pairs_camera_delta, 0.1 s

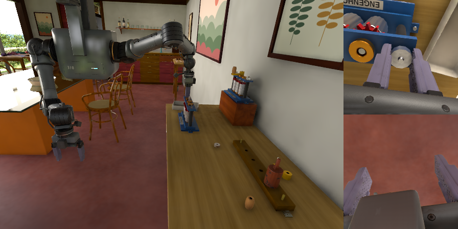R -465 197 808, -4 92 40, -100 -2 -4, 94. L 107 -134 1192, -3 92 40, 2 -40 92, 28. Base. Camera 1303, 4 -92 -40

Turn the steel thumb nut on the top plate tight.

R: position x=+0 y=+0 z=+0 | L: rotation rx=+0.0 ry=+0.1 rz=+0.0 grip=+15 | base forward=+0 left=+0 turn_left=+0.0
